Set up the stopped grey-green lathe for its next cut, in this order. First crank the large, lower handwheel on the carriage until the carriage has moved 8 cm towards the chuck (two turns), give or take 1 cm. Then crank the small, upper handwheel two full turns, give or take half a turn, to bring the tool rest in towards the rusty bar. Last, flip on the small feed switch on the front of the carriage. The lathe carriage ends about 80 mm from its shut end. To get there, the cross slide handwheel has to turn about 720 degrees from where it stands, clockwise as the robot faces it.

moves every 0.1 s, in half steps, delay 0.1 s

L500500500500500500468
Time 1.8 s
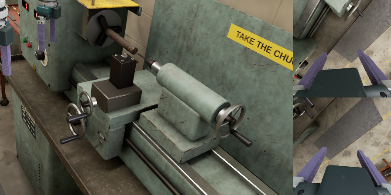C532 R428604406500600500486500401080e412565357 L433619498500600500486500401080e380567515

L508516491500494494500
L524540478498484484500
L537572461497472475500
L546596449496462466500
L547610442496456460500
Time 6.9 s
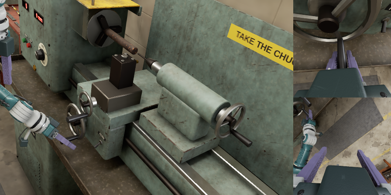C532 R428611406500600500486500401080e412571357 L465701464567571521557470424022e379631469

hold
L494502506500500500496
L494502506500500500508
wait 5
L501494499
L507482490
L515458481
L518436478
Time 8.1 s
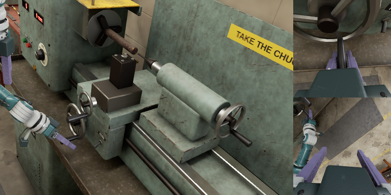C532 R428611406500600500486500401080e412572357 L465700464566572522557470424022e380631468

L511420488500500500508
L500416500e492492534
L488414519
L475418535
L464426552501500499508
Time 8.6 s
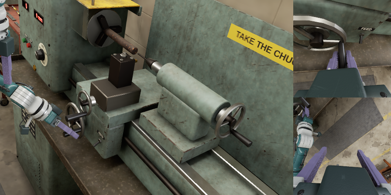C532 R428611406500600500486500401080e412571357 L467682461566572521557470424020e378630474

L456442563
L449462573
L447482576
L444506576
L448526572
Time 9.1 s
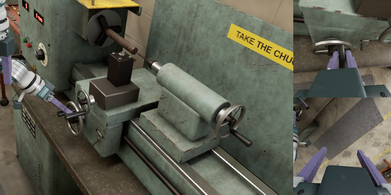C532 R428611406500600500486500401080e412571357 L458668473568571520556468423020e368625488

L455546562
L459564555502498504500
L470580540
L481588523501500501508e491512483
L493594507501498501508
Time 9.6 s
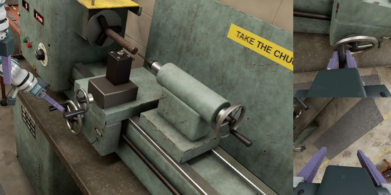C532 R428611406500600500486500401080e412571357 L448678486567571521557469423020e358620494

L504594493
L515586476
L523576464
L527560457
L530546451
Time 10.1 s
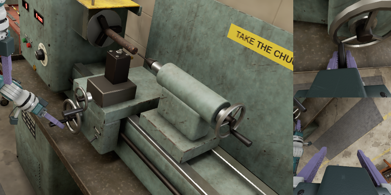C532 R428611406500600500486500401080e412571357 L450697484567571522557469424020e363628482

L530528448
L531508447502500504508
L530482448
L530458451
L523434461499500501508e507496507
